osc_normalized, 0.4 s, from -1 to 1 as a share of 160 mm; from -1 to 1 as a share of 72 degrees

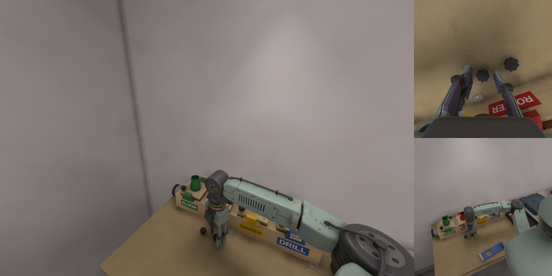R 631 198 33, 0 0 -100, 42 91 0, 44. Base. Camera 240 42 570, 85 43 -29, 45 -89 0

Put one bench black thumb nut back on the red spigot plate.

[0.004, 0.000, -0.011, -0.002, 0.001, 0.000, 0.63, 0.000, 0.000, 0.000]
